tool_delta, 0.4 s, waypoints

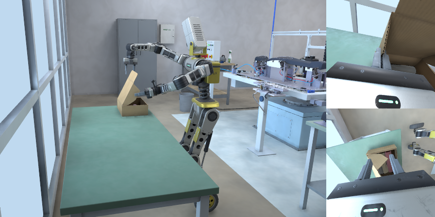R -268 300 2362, -4 100 -1, 96 4 26, 50. L -191 418 2057, -96 15 -22, -22 2 97, 3. Base. Camera 580, 0 25 97, 100 -2 0

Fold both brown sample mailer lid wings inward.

R500500500 L492503495503509498501 B500500500
